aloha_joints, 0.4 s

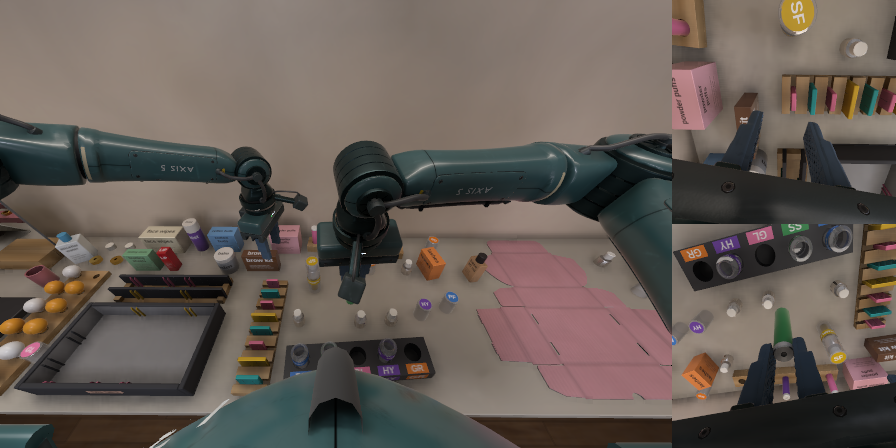R joints 95 23 -86 121 -92 94 -85, 349 -30 1081, 16 1 -99, -6 100 0, 19. L joints 107 32 -119 95 -77 70 -46, 484 156 1005, 0 1 -100, -98 22 0, 42. Torso joints 469. Base. Head 0 41. Camera 113 0 1405, 75 0 -66, 0 -100 0
[1.867, 0.563, -2.080, 1.659, -1.344, 1.218, -0.800, 0.38, 1.657, 0.396, -1.504, 2.120, -1.613, 1.633, -1.486, 0.17, 0.469, 0.000, 0.000, 0.000, -0.001, 0.722]

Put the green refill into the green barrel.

[1.868, 0.563, -2.080, 1.662, -1.344, 1.219, -0.798, 0.38, 1.600, 0.208, -1.580, 2.203, -1.699, 1.608, -1.213, 0.14, 0.469, 0.000, 0.000, 0.000, -0.001, 0.722]
